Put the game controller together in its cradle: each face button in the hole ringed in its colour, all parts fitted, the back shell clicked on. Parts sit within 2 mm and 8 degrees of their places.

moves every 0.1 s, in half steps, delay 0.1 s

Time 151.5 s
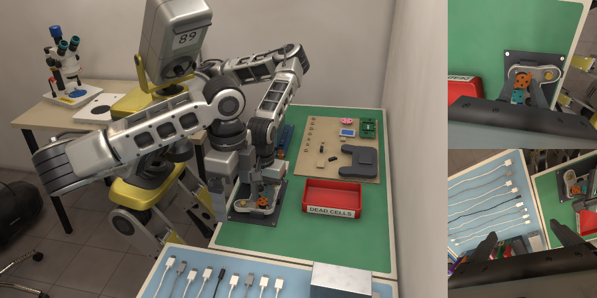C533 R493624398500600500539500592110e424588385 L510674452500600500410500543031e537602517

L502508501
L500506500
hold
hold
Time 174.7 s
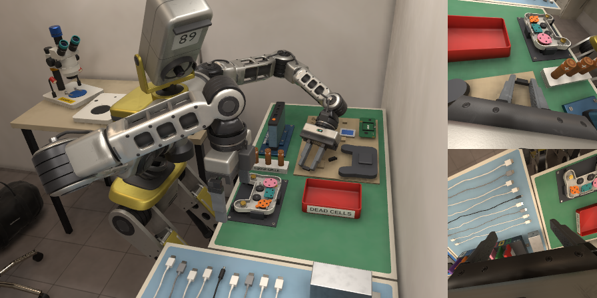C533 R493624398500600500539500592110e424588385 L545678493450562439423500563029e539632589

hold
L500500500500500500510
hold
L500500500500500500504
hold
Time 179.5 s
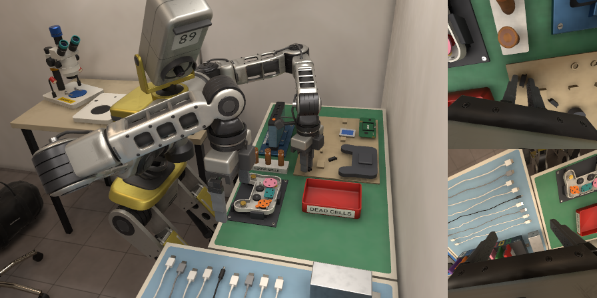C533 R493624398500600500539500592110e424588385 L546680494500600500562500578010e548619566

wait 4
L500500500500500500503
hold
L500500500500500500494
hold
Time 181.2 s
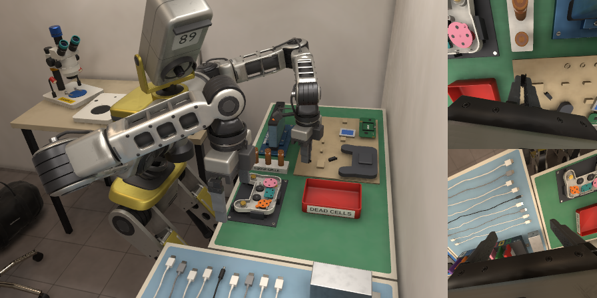C533 R493624398500600500539500592110e424588385 L544670492500600500551500586009e548614565

L470474470500428500500
L472484469500428500500
L472492469500428500500e498476467
L472496469500428500500
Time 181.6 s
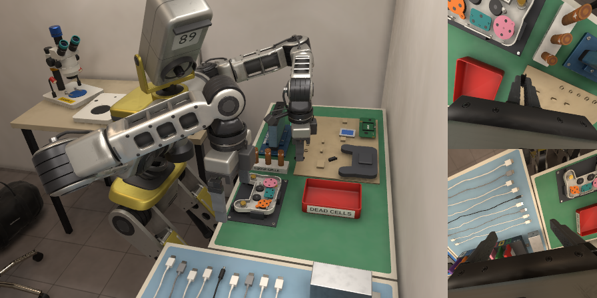C533 R493624398500600500539500592110e424588385 L537664485500600501495499600009e548608556

L470498470498426501500
L470502471498426501500
L472504471500428500500
L472506469500428500500
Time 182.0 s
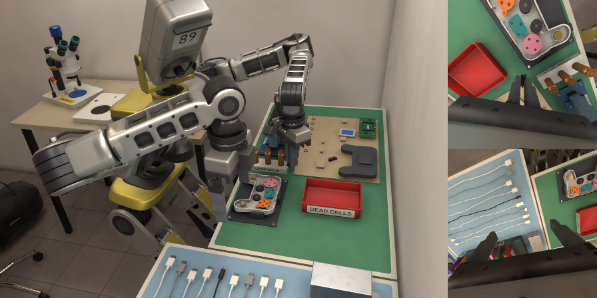C533 R493624398500600500539500592110e424588385 L532664480500600500451500587009e547606551

L472510469500428500500
L472514471500428500500
L475514474500438500500e494492468
L479514479498450501500e494492475
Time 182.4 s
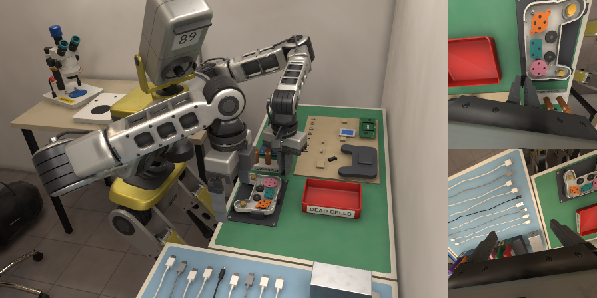C533 R493624398500600500539500592110e424588385 L526667473500600501414500551009e546604543

L485514486498464501500
L491516490500476500500
L496514495
L499510498
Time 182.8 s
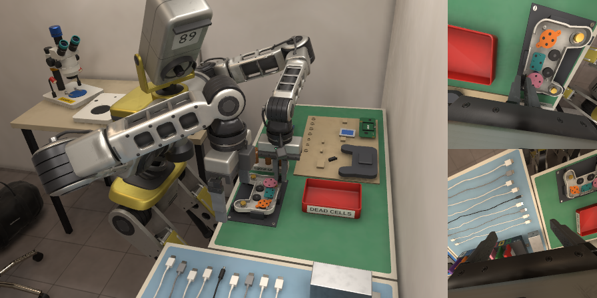C533 R493624398500600500539500592110e424588385 L523670470500600500404500529009e545604538

L500506500
L500504500500500500500
hold
hold
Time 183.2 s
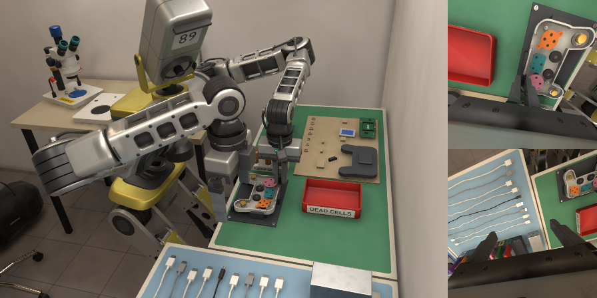C533 R493624398500600500539500592110e424588385 L523671470500600500404500529009e546604538

hold
L499502502
L497506503500498500500
L496508501
L498506501
L500508500
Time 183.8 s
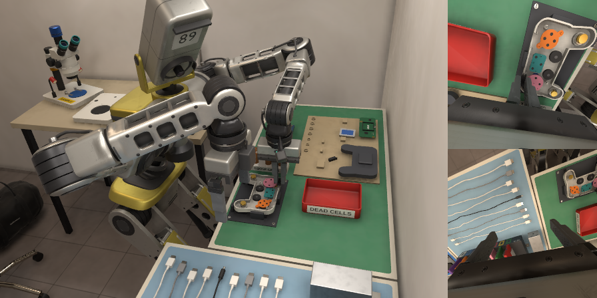C533 R493624398500600500539500592110e424588385 L523672471500600500404500528009e546605538

L500510500
L499508496
L498502494
L503502497
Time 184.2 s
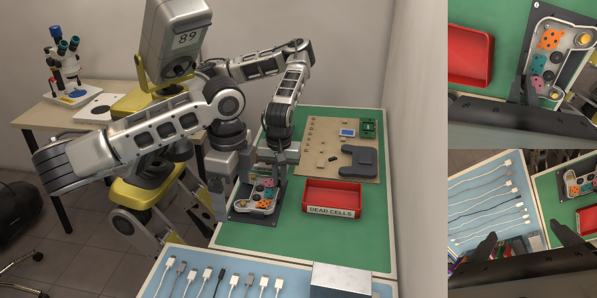C533 R493624398500600500539500592110e424588385 L523674470500600500404500528009e546606537

L506500500
L504502501
hold
L500502500
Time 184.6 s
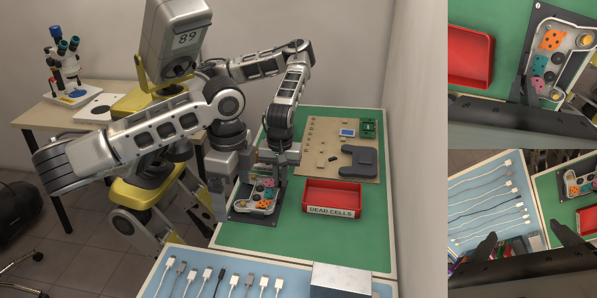C533 R492624398500600500539500592110e424588385 L523674470500600500404500528009e546606537

L498502501
hold
hold
L500500500
hold
L500500500500500500504
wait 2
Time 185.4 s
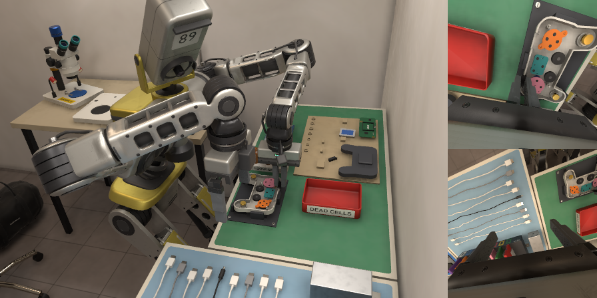C533 R493624398500600500539500592110e424588385 L523674470500600500404500528009e546606537

hold
hold
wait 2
L500494500
L502486501500498500500
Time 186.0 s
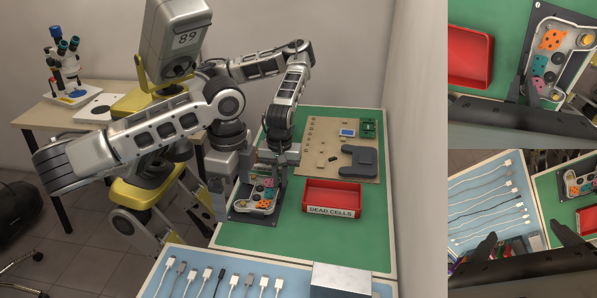C533 R493624398500600500539500592110e424588385 L523674470500600500404500528013e546606537

L508478506500490500500
L514474512500480500500
L527476519500462500500
L537480526500448500507
